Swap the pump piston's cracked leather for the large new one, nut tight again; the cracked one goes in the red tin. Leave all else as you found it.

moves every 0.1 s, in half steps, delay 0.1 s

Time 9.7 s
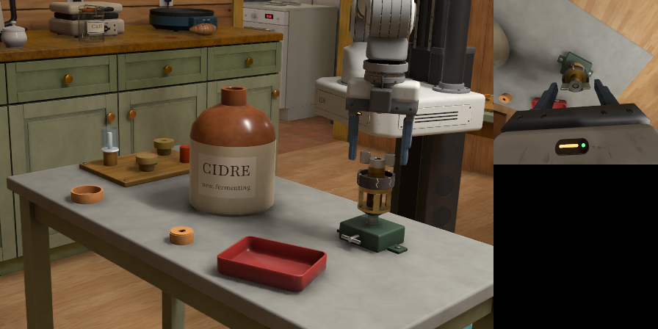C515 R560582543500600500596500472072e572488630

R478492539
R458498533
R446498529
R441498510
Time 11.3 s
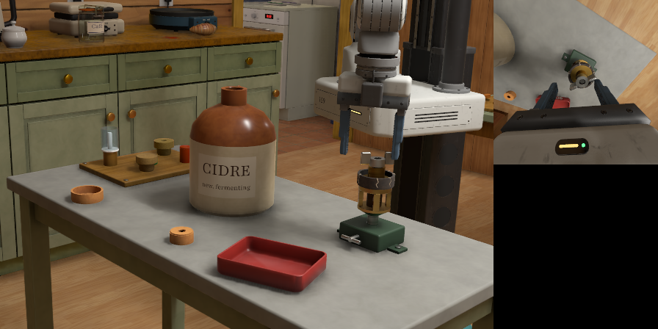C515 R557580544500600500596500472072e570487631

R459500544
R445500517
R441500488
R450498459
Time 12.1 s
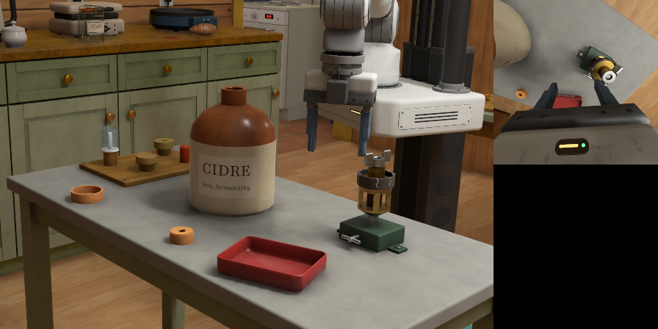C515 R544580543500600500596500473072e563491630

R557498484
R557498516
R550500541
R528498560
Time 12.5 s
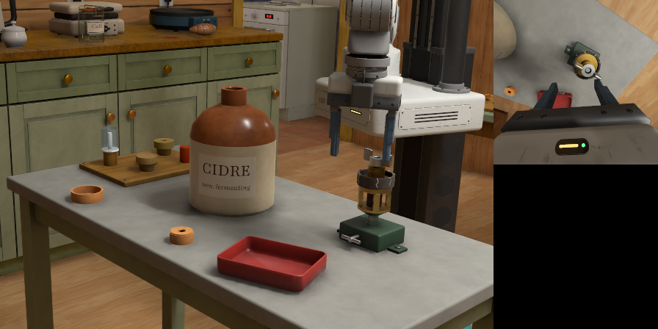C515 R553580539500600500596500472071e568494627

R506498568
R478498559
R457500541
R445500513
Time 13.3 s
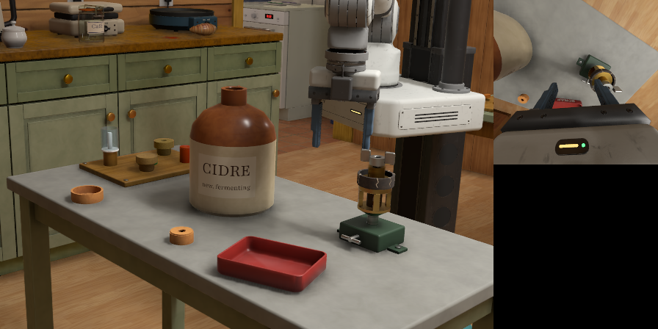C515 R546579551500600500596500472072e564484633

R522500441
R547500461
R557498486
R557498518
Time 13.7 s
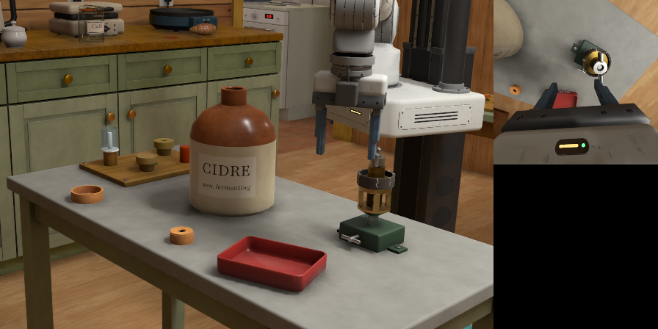C515 R548580538500600500596500473071e565496627

R547498543
R526498562
R504498568
R476500559
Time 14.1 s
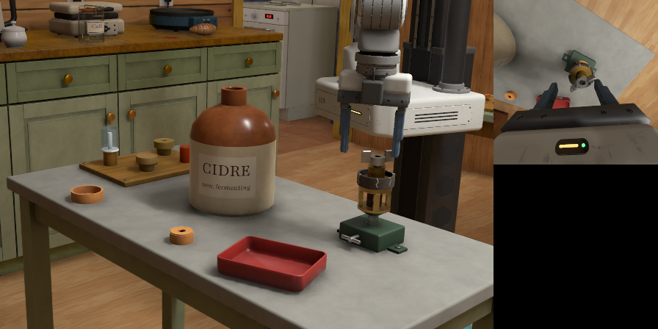C515 R557579543500600500596500472072e570486631

R455500541
R443500508
R441498482
R455498455
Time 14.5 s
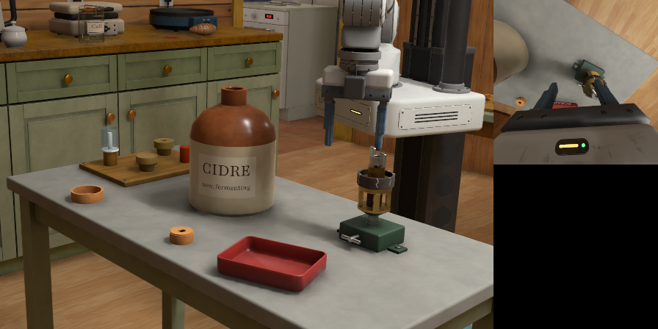C515 R550579553500600500596500472072e567480636

R474498438
R502500434
R524500441
R546500465
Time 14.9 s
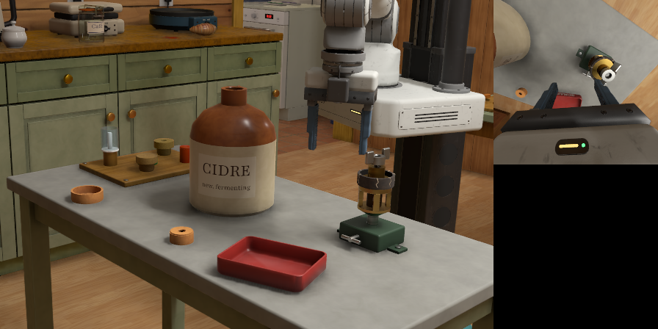C515 R544579542500600500596500473072e563492629

R557498490
R557498522
R547500545
R524500562
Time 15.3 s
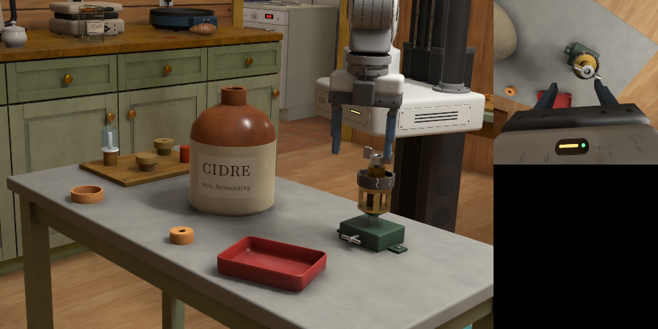C515 R554579539500600500596500472072e568493628

R500498566
R472498556
R454498537
R443500506
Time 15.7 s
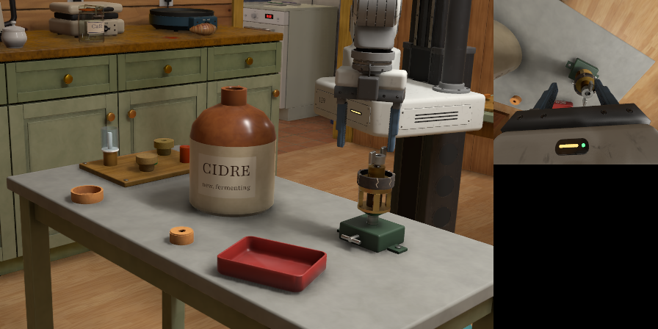C515 R555579551500600499596500472072e569480635

R443500480
R457500453
R476498438
R504498434
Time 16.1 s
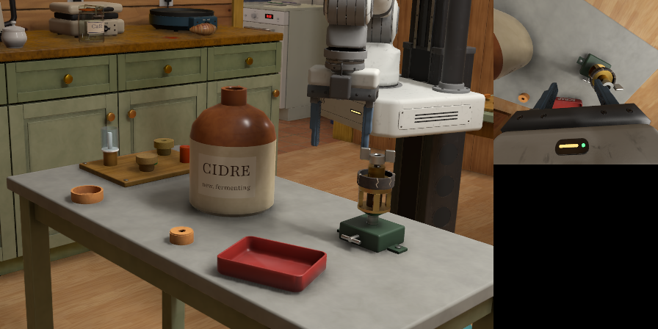C515 R545579550500600500596500472072e564485633

R527500446
R548500469
R555498493
R545498513
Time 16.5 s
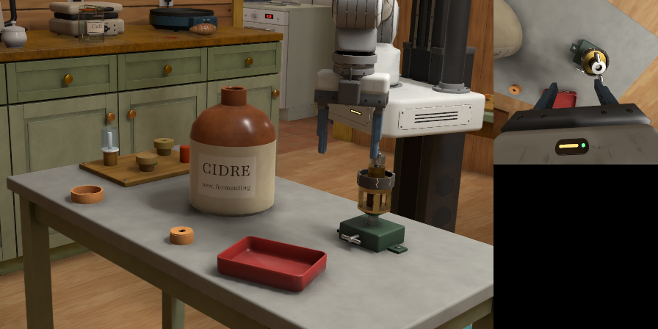C515 R547579538500600500596500472072e566496627

R529498520
R513500515
R506500506500498500500
hold
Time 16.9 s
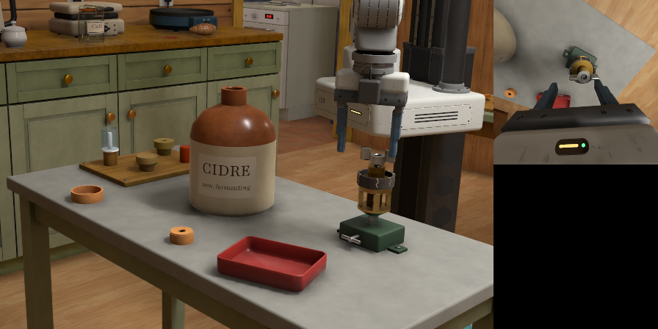C515 R555579540500600500596500472072e569491629

hold
R512500495
R525502492
R526508504
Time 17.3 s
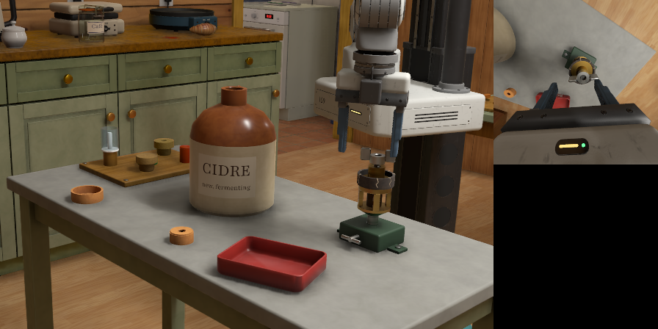C515 R556579540500600500596500473072e570491628

R517512519
R507508520
hold
hold
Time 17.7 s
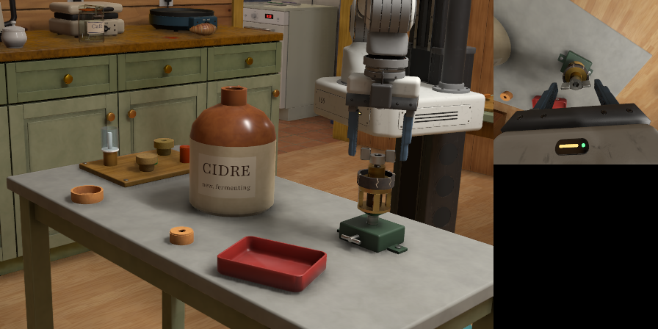C515 R560581542500600500596500473072e572489629

R500500500
R500500500500500500478
hold
hold
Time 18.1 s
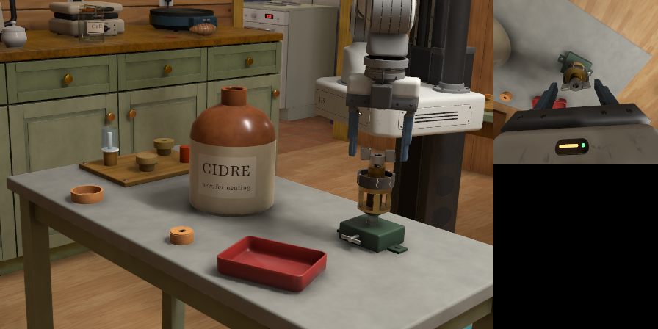C515 R560581542500600500596500473072e572489629

hold
hold
hold
R500498500500494500500
R500498500500464500500
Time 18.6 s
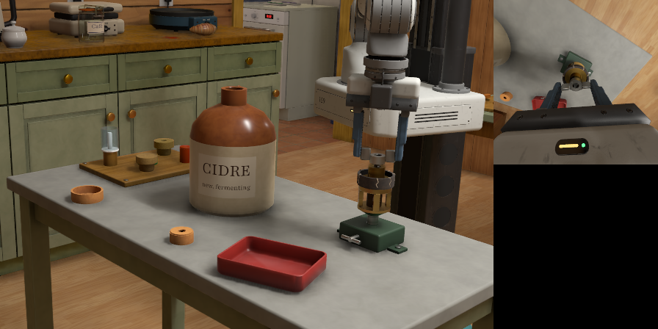C515 R560581542500600500596500473056e572489629

R500498500500428500500
R500500500500408500500
R500500500502406500500
R500500500502406500500
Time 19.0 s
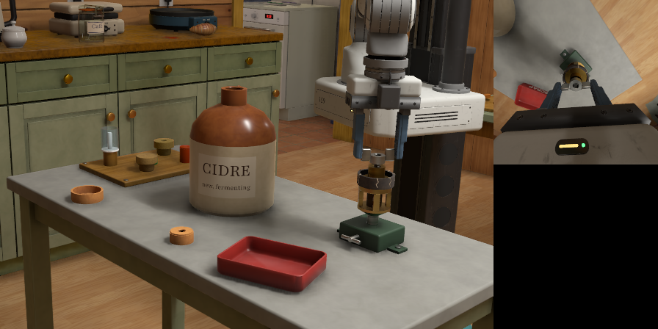C515 R560581542500600500599500515056e572489629

R500500500500404500500
R500500502500404500500
R500500502500406500500
R500498500500406502500
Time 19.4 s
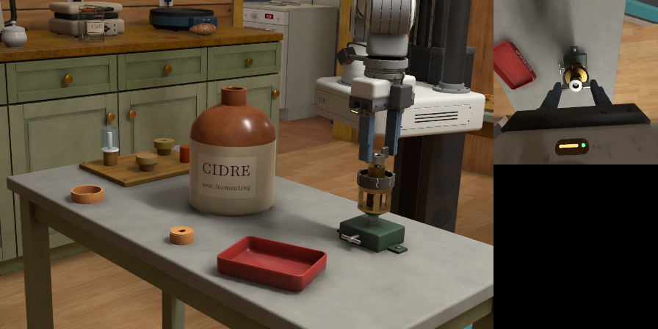C515 R560581542500600500568500573056e571489629

R500498500500410502500
R500492500500442500500
R500486500500478500500
R500486500500496500500
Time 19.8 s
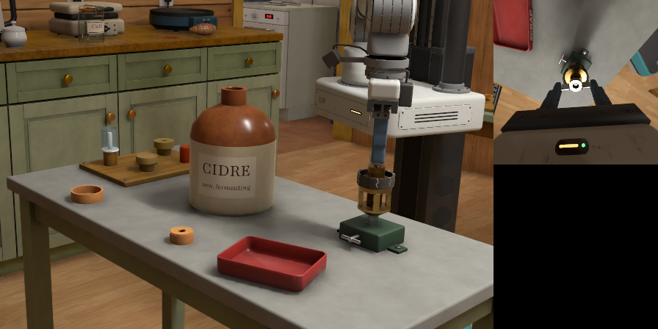C515 R560580542500600500517500599056e572488630

hold
hold
hold
R500490500
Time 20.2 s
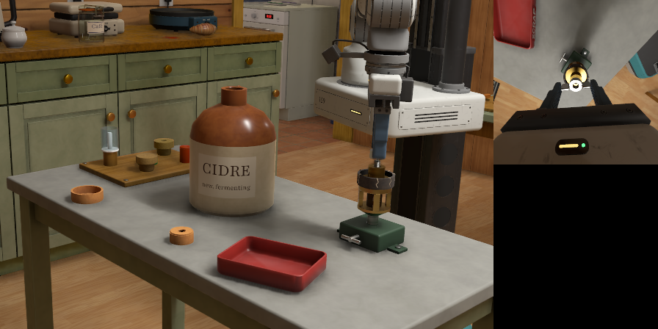C515 R560579542500600500515500599056e572488630

R500480502
R496466502500490500500
R490458503500478500500
R476468504500468500500
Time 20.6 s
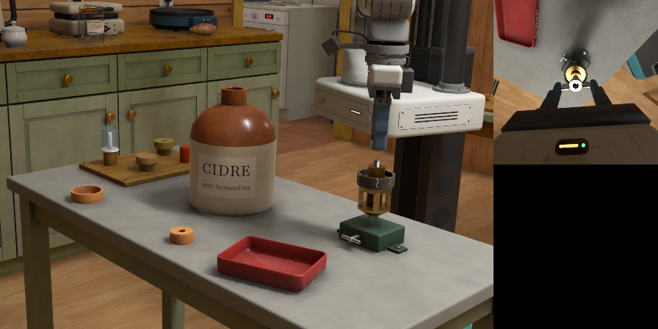C515 R560574542500600500510500599056e572486631

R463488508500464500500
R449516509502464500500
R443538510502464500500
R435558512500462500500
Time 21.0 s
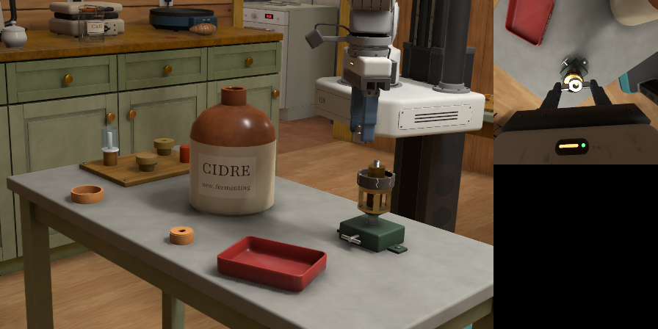C515 R552574544500600500485500599056e568485632

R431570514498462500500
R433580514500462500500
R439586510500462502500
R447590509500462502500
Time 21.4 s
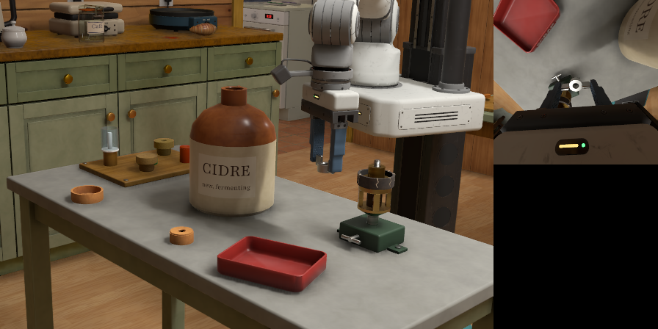C515 R538589547500600500459500591056e561491630

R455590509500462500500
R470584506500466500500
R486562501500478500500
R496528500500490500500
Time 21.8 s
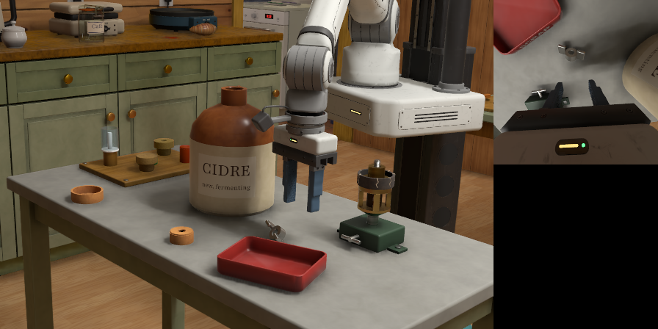C515 R530607548500600500438500578050e555502627

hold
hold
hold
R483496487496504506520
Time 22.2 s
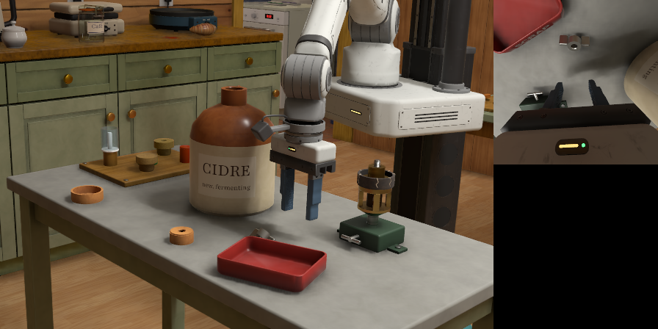C515 R530608548500600500436500577050e554504626

R462492474491510509500
R444488462489514515500
R439486458489516517500
R448486463489514515500
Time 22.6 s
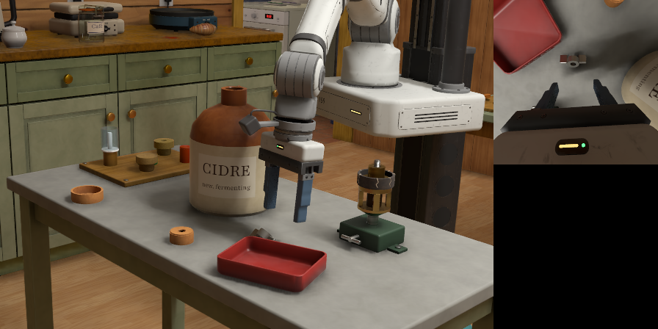C515 R523607544494600496441500580068e553507626

R462492474491512511500
R479496487
hold
hold
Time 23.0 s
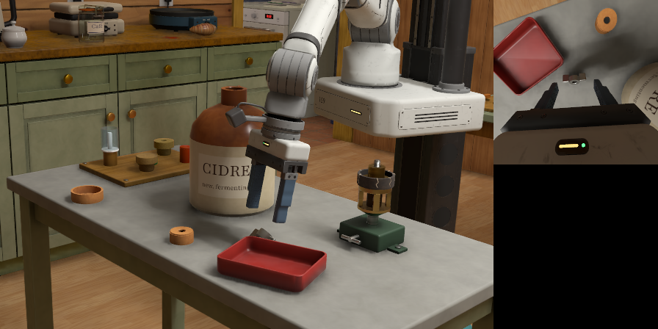C515 R515605538485599491447500585070e551511625

hold
hold
hold
R500498500
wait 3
R498516496502498498500
R495534490502498496500
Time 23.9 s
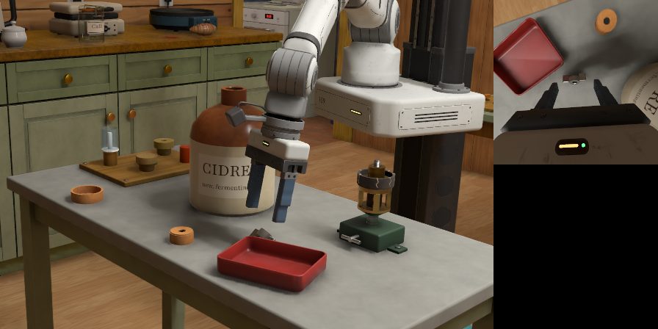C515 R515605538485598491447500585070e551511625

R495550490502498494500
R497550492502498496497
R498538498
R500526498
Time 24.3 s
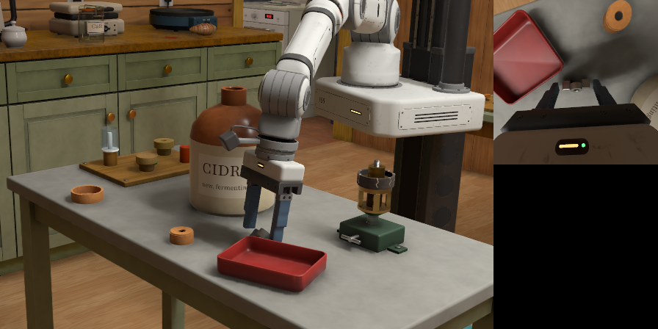C515 R514615536488599493446500584067e550523623

R500512500
hold
hold
R500500500500500500481
hold
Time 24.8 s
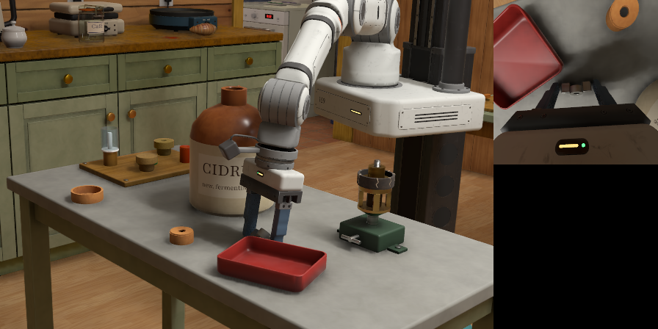C515 R514617536488599493446500584067e550526623

hold
hold
hold
hold
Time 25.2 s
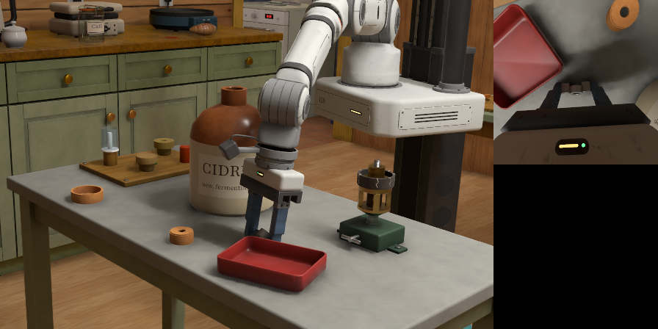C515 R514617536488599493446500584056e550526623

R500500500500500500491
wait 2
R500488500
R500474500
R502456502496498506500
R509448509491498513500
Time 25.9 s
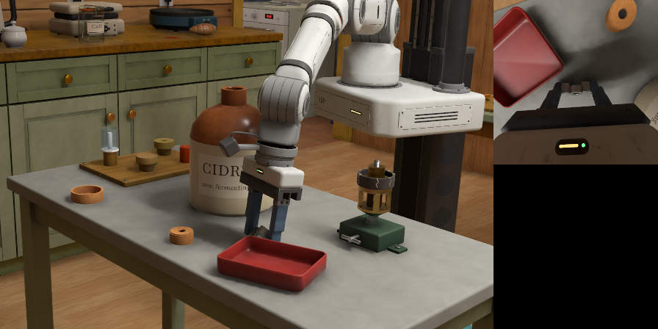C515 R514615536488599493446500584056e550524623

R525444524487498521500
R538446540484498525500
R551454555482498527500
R562466568482498527500
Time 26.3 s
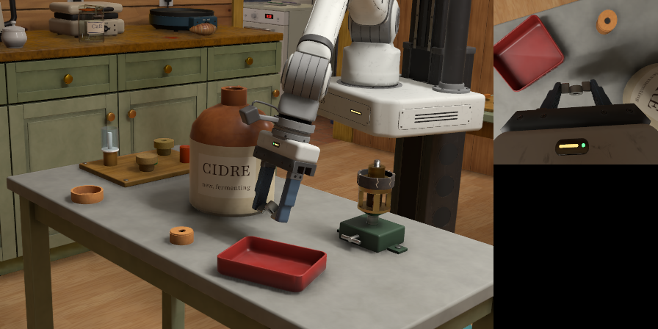C515 R516606539478596486445500583056e556501627

R572480573482496527500
R572488573482496525500
R570496571485498523500
R566504568485498523500
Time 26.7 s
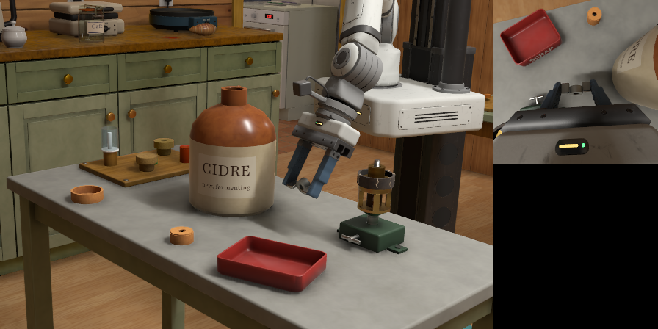C515 R531599554459586471443500582056e568480635

R562510564482498525500
R560522560480498527500
R559536554478498529500
R544548537478496525500
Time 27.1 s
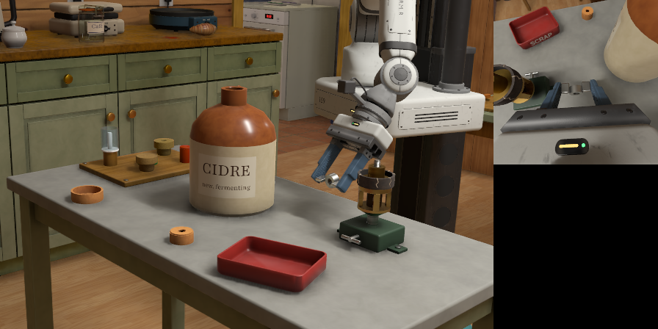C515 R544601568445574461441499581056e579476637

R525554520483496519500
R507548508489498509500
R502540502496500504500
R500524500
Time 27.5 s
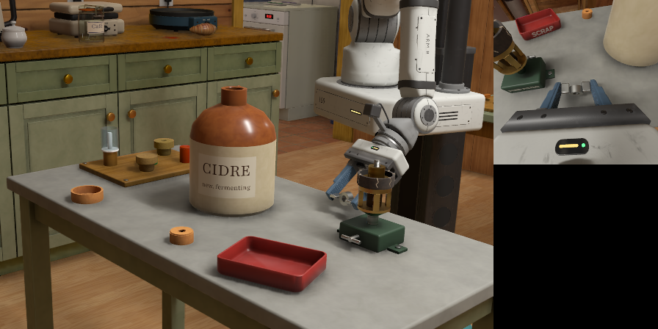C515 R550610573437561452440500580056e586486630

R500516500
R500506500
hold
hold
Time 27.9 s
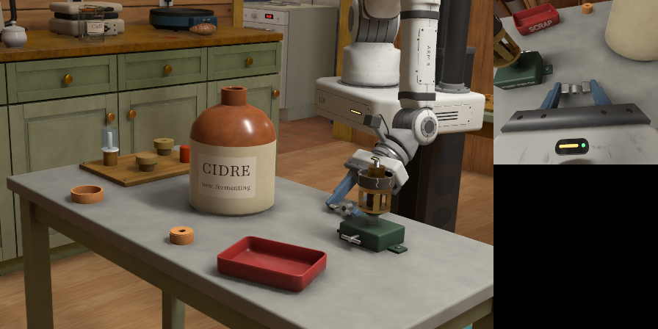C515 R551615574436560452440500580056e587490628

R500502500
R500504500
hold
hold
R500502500
R500500500500500500510
R500500500500500500509
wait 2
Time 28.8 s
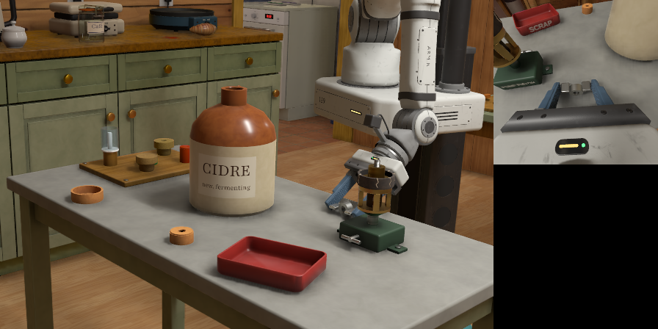C515 R551615574436560452440500580065e587490628

R500498500502500498500
R500500502511500489500
R500500502517500477500
R498500502522500471500
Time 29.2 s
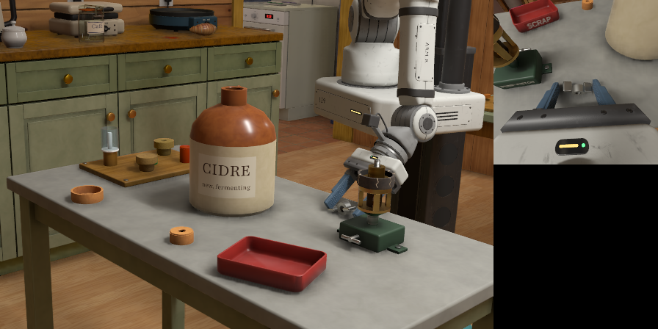C515 R551615574439565455440499580065e586488629

R498502502524500469500
R500502502526500470500
R500502502524502469500
R502500502522500471500
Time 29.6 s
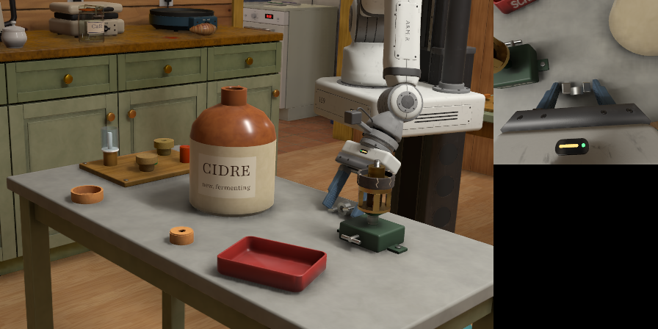C515 R551616574455583467440499580065e580482633

R500502502520500473500
R500500502520500475500
R500502502519500477500
R502502502520500475500
